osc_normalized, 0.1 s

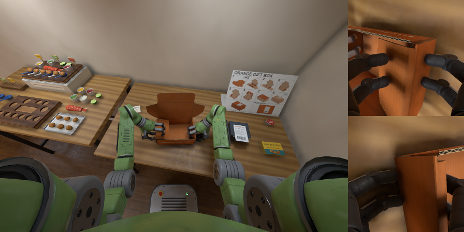R 437 -125 872, -20 47 -86, 9 88 46, 16, tips 19 -17 129, 18 15 129, -18 20 129, -18 -11 125. L 432 90 926, -7 -57 -82, -9 82 -56, 45, tips 19 31 131, 18 -30 130, -18 -31 130, -18 30 130. Base. Head 0 54. Camera 98 0 1595, 58 0 -81, 0 -100 0

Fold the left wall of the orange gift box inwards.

[0.000, 0.000, 0.000, 0.000, 0.000, 0.000, 0.76, 0.000, 0.000, 0.000, 0.000, 0.000, 0.000, 0.000, 0.000, 0.000, 0.000, 0.000, 0.000, -0.001, -0.003, -0.048, 0.024, 0.027, 0.000, 0.28, 0.000, 0.000, 0.000, 0.000, 0.000, 0.000, 0.000, 0.006, 0.003, 0.000, 0.000, 0.000, 0.000, 0.000, 0.000, 0.000, 0.000]
